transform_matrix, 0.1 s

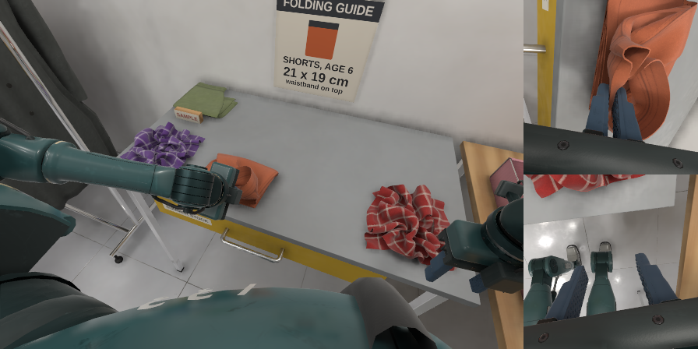R 351 -200 912, 1 -1 -100, 12 -99 1, 56. L 428 235 828, 59 1 -81, 81 1 59, 7. Base. Head 22 48. Camera 102 30 1319, 62 25 -74, 37 -93 0
right matrix: 0.993 0.118 0.005 0.351 0.118 -0.993 -0.009 -0.200 0.004 0.010 -1.000 0.912; gripper: 0.056
left matrix: -0.010 0.805 0.593 0.428 1.000 0.007 0.007 0.235 0.002 0.593 -0.805 0.828; gripper: 0.007
base: 0.000 0.000 0.000
head: 0.383 0.837

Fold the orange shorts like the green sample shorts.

left matrix: -0.010 0.810 0.587 0.426 1.000 0.009 0.005 0.235 -0.001 0.587 -0.810 0.826; gripper: 0.004
